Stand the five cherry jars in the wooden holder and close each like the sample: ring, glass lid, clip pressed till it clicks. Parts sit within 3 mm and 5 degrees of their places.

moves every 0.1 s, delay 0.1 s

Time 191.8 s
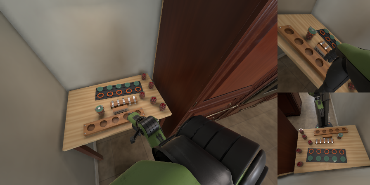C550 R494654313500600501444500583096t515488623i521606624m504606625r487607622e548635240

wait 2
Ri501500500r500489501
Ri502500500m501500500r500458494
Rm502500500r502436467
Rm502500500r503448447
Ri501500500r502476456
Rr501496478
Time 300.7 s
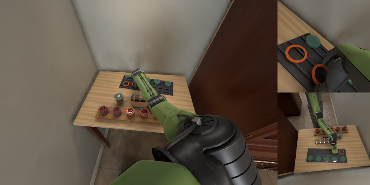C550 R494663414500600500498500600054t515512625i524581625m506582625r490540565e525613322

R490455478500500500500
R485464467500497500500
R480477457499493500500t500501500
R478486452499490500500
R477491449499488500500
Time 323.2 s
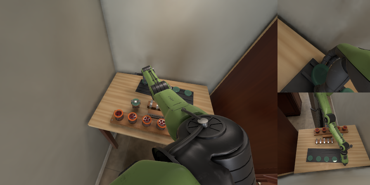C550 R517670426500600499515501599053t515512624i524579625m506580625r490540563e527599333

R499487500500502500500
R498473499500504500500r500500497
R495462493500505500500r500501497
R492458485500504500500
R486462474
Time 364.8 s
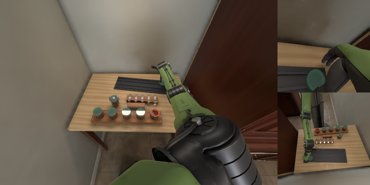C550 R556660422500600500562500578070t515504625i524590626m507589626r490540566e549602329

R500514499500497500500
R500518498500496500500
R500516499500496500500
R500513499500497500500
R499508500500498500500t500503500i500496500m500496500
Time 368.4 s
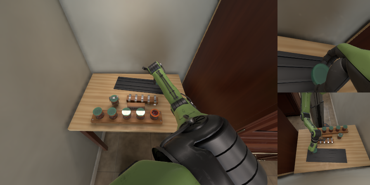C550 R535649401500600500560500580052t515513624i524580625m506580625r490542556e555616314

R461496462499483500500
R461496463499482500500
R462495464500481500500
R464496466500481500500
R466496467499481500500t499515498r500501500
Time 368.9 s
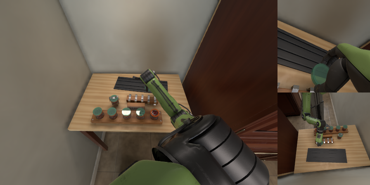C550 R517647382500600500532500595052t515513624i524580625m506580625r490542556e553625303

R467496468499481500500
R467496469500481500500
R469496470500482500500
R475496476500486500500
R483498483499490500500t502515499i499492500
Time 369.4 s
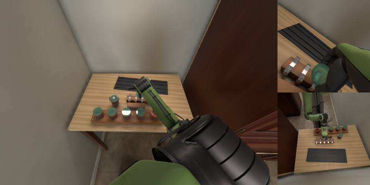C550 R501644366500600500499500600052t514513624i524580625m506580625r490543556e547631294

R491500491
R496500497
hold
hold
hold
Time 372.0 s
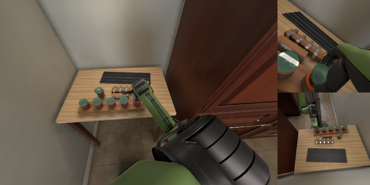C550 R498644363500600500493500600052t515513625i524579626m506580625r490543556e545632293

R499511499500498500500
R499509499
R500503500
R500500500
hold
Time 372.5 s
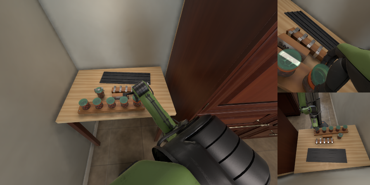C550 R497647363500600500491500600052t515513625i524579626m506580625r490543556e545632291

hold
R500502499
R501505499
R501507499
R500507500500499500500
R500506500
R500506500500499500500
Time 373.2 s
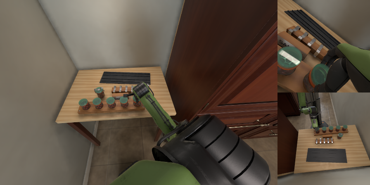C550 R498650363500600499491501600052t515513625i524579626m506580625r490543556e546633289

R500505500
R500504500
hold
Rt502516498i498492499m501492499
hold
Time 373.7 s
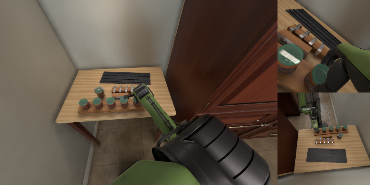C550 R498652363500600500490500600052t515513625i524579626m506580625r490543556e547633289

hold
hold
hold
R500501499
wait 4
Rt501515498i499493499m500493498
Rt501507499i500496499m500497499
Rt500499500i500501500m500500501
Rt500498500i500502500m500501500
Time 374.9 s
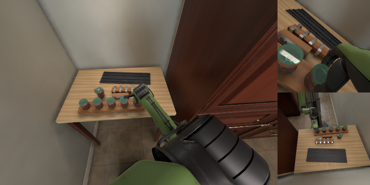C550 R498652362500600500490500600055t515511624i523581625m507581626r490543556e547633289

Rt500497500i500503500m500503500
Rt500497500i500504500m500504499
Rt500496500i500504500m500505500r500499503
Rt500498500r500499505
Ri500501500m499501500r500499505
R500492501500501500500t500492500i500508500m499508500r500499505
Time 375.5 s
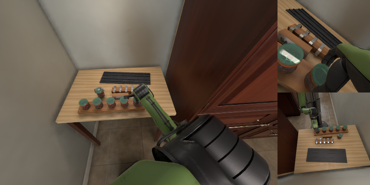C550 R498652362500600499490501600064t515507624i523586625m507586626r490542559e547633288

R500480503500502500500r500499505
R500471512500505500500r500499504
R501469526500507499500t500498500r500499503
R502479539500508499500
R502493547500507499500
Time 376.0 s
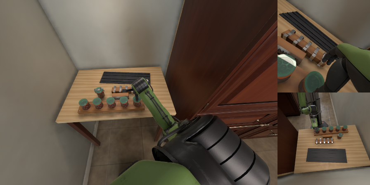C550 R498641370501600500498500600079t515500624i523593625m506594626r490540566e542629301

R503506549500505499500
R503513548501503499500
R503522544
R503530539501499499500
R503532528
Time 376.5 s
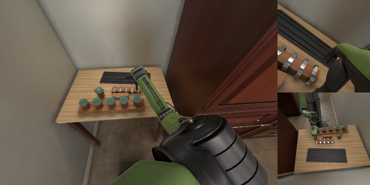C550 R499647393502600499505501600079t515500624i523593625m506594626r490540566e536622312

R502528515501498500500
R501519505
hold
hold
hold
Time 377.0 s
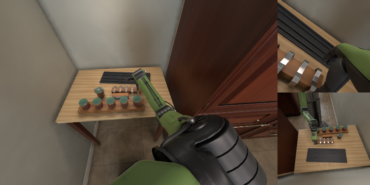C550 R500657399502600500502500600079t515500624i523593625m506594626r490540566e535622312

R500501500
Ri500501500m500498500
Rt500497500i498505500m499484496
Rt500492500i495509500m499463482
Rt500490499i493510499m500455459
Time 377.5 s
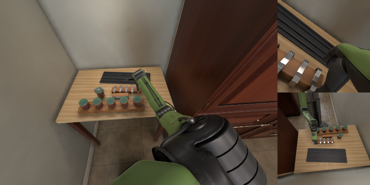C550 R500657399502600500502500600076t515496625i521599626m505576620r490540566e535622312

Rt500492498i494507498m501468455
hold
hold
Rm500499496
Rt500499500
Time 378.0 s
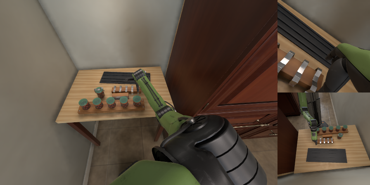C550 R500657399502600500502500600072t515488623i515606624m506544575r490540566e536622312

hold
hold
R499508500500499500500t500506502i500498501
R499516500t500510502i500490502
R500522499500499500500t500509501i500489501
R500520500500499501500i500495500
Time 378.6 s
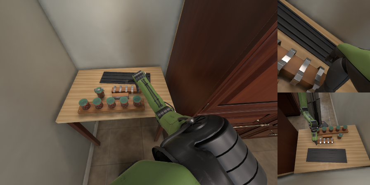C550 R500662399502600500501500600059t515496625i515596627m506544574r490540566e535623311

R500516500500499500500t500503500
R500510500500499500500t500506500i500495500
R500506500t500512500i500487500
R500503500t500511500
R500501500t500511500i500489500
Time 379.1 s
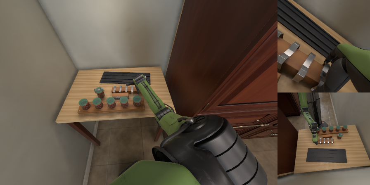C550 R500668399502600499500501600043t515507624i516586625m506544574r490540566e535623310

Rt500508500m500500499r500500499
Rt501521498i501480498m500500497r500500497
Rt502533494i503468494
Rt502534494i503466494m500500497r500500497
Rt502536493i503464492m500500497r500500497
R500498500m500500497
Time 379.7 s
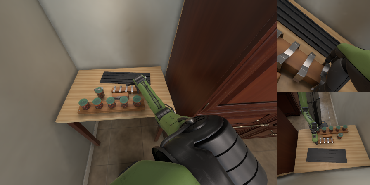C550 R500668399502600499500501600039t515509624i516584625m506544571r490540563e535623310

R500486500500501500500m500500497r500500497
R500472499500503500500m500500497r500500497
R499458495500504500500
R499451488500504500500t503536492m500500497r500501497
R498453475
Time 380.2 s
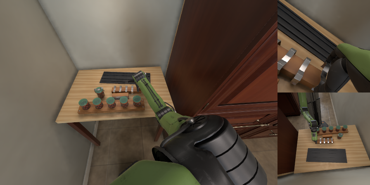C550 R500655398502600500504500600039t515509625i514584625m506544566r490540558e536622312

R497461463m500500497
R497473453500498500500t502536492m500501498r500501499
R497482448500495500500
R496492445499493499500
R496499447499492500500
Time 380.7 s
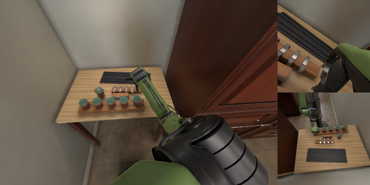C550 R499639377501600501501499600040t515510624i514584625m506545563r490542556e542628302

R496509460499492500500
R497516476499494500500
R498513490
R499506497499499500500t501535492i505464492r500501500
R499501500
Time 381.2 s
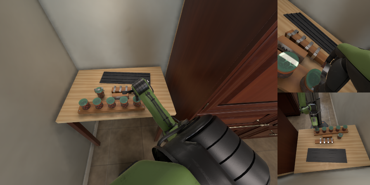C550 R498643363501600500491500600040t515510624i514584625m506545563r490542556e545632293

hold
hold
hold
R499504500500499500500
R499507500
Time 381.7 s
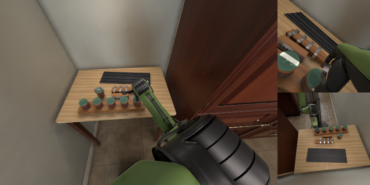C550 R497643363502600500491500600040t514510624i516584625m506545563r490543556e544632293

R499510499500499500500
R500510499500499500500
R500511500500498500500
R500511500
R500511500500499500500t504535493
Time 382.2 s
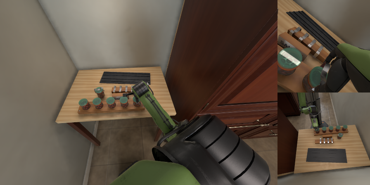C550 R497648362502600500488500599040t514510624i516584625m506545563r490543556e546633290

R500510500500499500500
R500509500
R500509499500499500500
R500513500500499500500
R500518500499498500500
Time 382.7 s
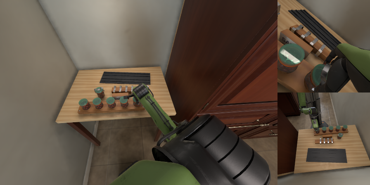C550 R497652363501600501486499599040t514509624i515584625m506545563r490543556e546633289

R501522500i503465493
R501524500
R501524500498499499500t504534494i503468494
R502527500497499499500
Rt504533494i504470494
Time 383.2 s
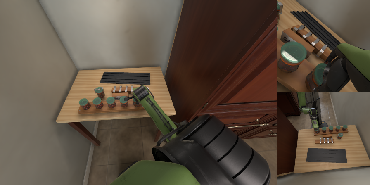C550 R496654365500600504484496599040t514509624i514583625m506545563r490543556e547634289

R501526500t503532495
R498503505499500500500 B500500500
hold
hold
Ri502474495
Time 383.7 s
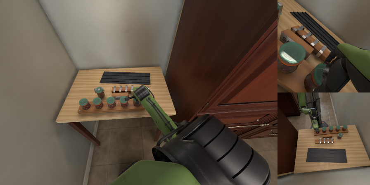C550 R497654364501600504483496599041t514506624i516580625m506545563r490543556e547633287

hold
Rt505539493i503470494
R499504500499501500500t505540492i503469493
R500504498497502499500
R500503497496502499500
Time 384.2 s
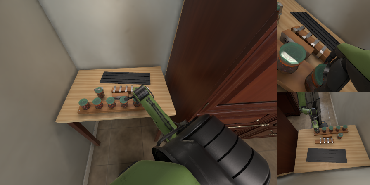C550 R496654364500600503484497599041t513507624i515581625m506545563r490543556e547634288

R500499497497502499500t504538493
R500496498
Rt503535494i503470494
hold
Rt502533494
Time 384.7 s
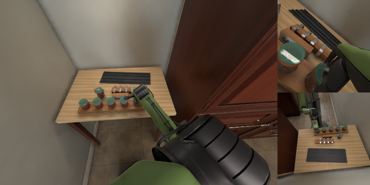C550 R497653363501600501486500599040t515509624i515583625m506545563r490543556e547633288

hold
Rt502534494i503467493
hold
hold
hold
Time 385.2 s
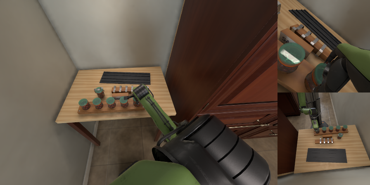C550 R497653363501600501486500599040t515509624i514583625m506545563r490543556e547633288

hold
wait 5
R499496498499501500500
R499494498
R499494499t501534493i505468493
hold
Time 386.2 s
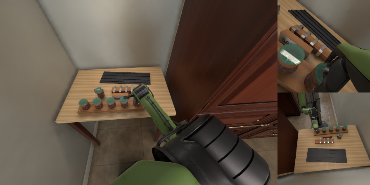C550 R497652363501600500487500599040t514509624i514583625m506545563r490543556e546633288

hold
Rt502535493i502465492
hold
hold
hold
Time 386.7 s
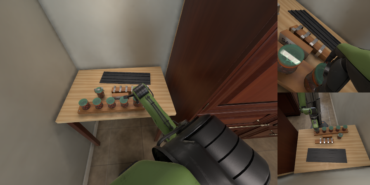C550 R497652363501600500487500599040t513509624i514583625m506545563r490543556e546633289

Rt504534494i504467493
hold
R499500499
R500507499
R500513499t502524497i501476497
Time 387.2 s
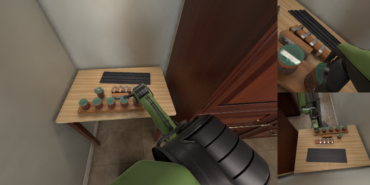C550 R497653363501600500487500599040t513509624i516583625m506545563r490543556e546633288

R500510498t500507500i500493500
Rt500499500i500501500
Rt500498500i500502500
R500506500t500497500i500503500
Rt500496500i500504500m500500501
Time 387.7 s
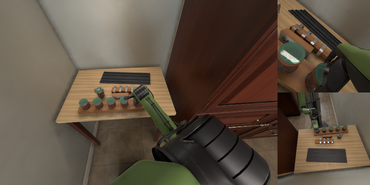C550 R497654363501600501487499599044t513506624i515586625m506544563r490543556e547633288

Rt501492500i500508500m500500503r500498505
Rt502495500i500505500m500499509r500497506
Rt502498500r500497507
Rt501501500m500499509r500499505
R499503499t501500500i500502500m500501510r500500504
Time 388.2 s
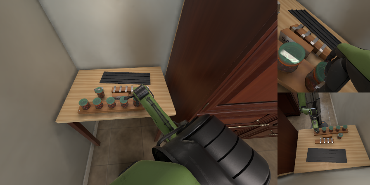C550 R497654363501600501487499599052t515500624i515593625m506543572r490540563e547633288

R499493499t500499500
R498479500499502500500t500499500m500503506
R496463505499505501500m500501500
R496458512499507501500m500500496
R493468526500508502500m500499495
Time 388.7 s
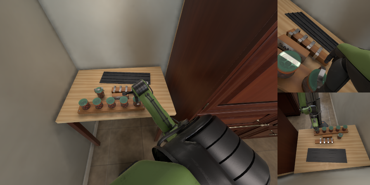C550 R496641365500600500493500600055t515500624i515594625m506544578r490540566e542631296

R490484538500507503500
R488501545499505503500
R488512546500504503500
R489520544500503503500
R490524541501502503500
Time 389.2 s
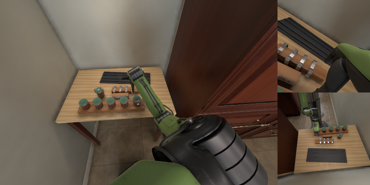C550 R490642386495600499502501600054t515500624i515594625m506544574r490540566e533624309

R491531537501500503500
R493535530
R496532518501498501500
R499525508
R500514501
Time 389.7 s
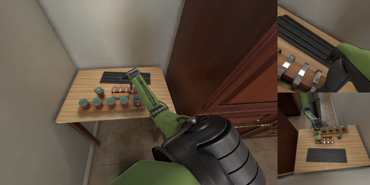C550 R487657399493600499501501600054t515500624i515594625m506544574r490540566e528621312

hold
hold
hold
R502504501
R503508500500501500500
R503513500
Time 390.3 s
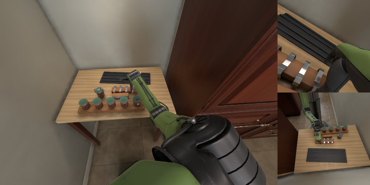C550 R487659400492600500501500600054t515500624i515594625m506544574r490540566e528622312

R501516500500500501500
R500517500
R500516499500499500500
R500511499
R500507499500499500500t500504500i500496500
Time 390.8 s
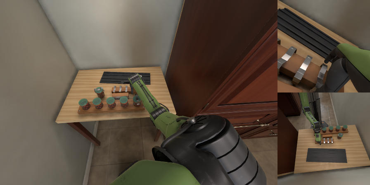C550 R488667399492600499501501600054t515500624i515594625m506544574r490540566e528623310

R500503500t500512500i500488500
R499502500
Rt500511500i500490500
Ri500493500m500500499
Rt502521498i502479498m500500497r500500497
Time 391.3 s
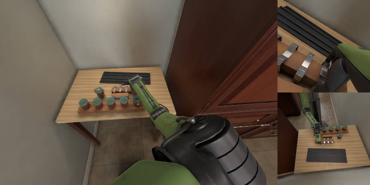C550 R488668399492600499500501600041t515508625i515585625m506544574r490540566e528623310

Rt503533494i503467494
Rt502534494i503467494m500500497r500500497
Rt502536492i503464492m500500497r500500497
R500498500m500500497
R500488500500501500500m500500497r500500497
R500475500500502500500t502535493m500500497r500501497
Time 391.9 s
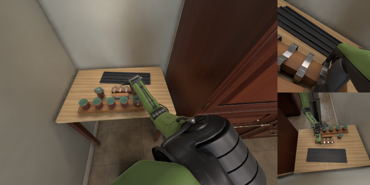C550 R488668399492600499500501600039t515510624i514585625m506544569r490540561e528623311

R499463497500502500500
R497456492m500500497r500501498
R494456482500499500500
R490461473500497500500m500500497r500501498
R487472464500494500500
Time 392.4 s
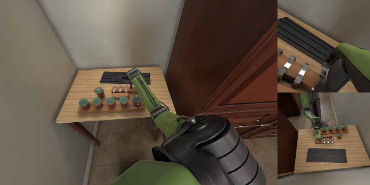C550 R486648394492600500501500600039t515510624i514585625m506544565r490541557e529623310

R484480458500491500500
R482488454499489500500m500501499r500501499
R482492454499487500500
R481498454499486500500
R482504456499485500500
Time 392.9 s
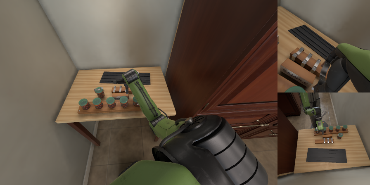C550 R478639373492600499484500599040t515510624i514585625m506545563r490543556e526630299

R487511467499489500500
R493515482500493500500
R496512493
R498505498
hold
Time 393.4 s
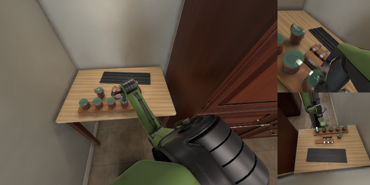C550 R474644361492600498470500595040t515510624i514585625m506545563r490543555e525634290

hold
R501502499
R502504499
R502507499
R501509500
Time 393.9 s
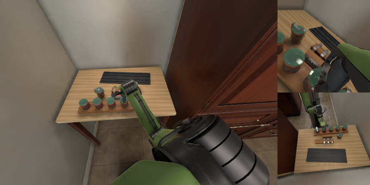C550 R474646361492600497470500595040t515510624i514585625m506545563r490543555e526634289

R500511500
R500512500
R499512499
R500510499
R500512500
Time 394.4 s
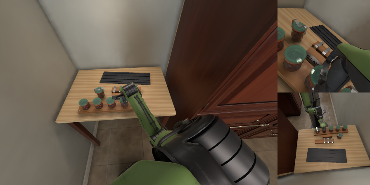C550 R474651361492600497470500595040t515510624i514585625m506545563r490543555e527635287

R500511502500500500500t501535493
R500511500
R500516500
R500521500499499499500
R501525500t504536493
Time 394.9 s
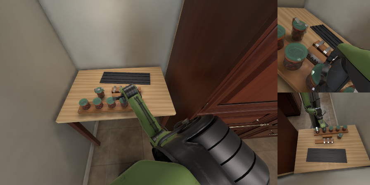C550 R474654362491600498469499595040t513510624i514584625m506545563r490543555e527635287

R501524500
R500519499t504535493i504467493
R500520499t504534494i504469494
R501519500
R501514499
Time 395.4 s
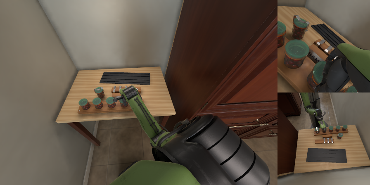C550 R473656362491600499469499595039t513510624i515583625m507545563r490543555e527635287

R501507499
R501499500
R500491499
R500486499500501500500
R500484499
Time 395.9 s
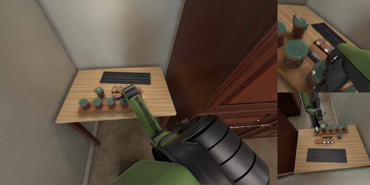C550 R475653360492600497470501595039t513510624i516583625m506545563r490543555e528635286

R500490499
R499494500
R499497500
hold
hold
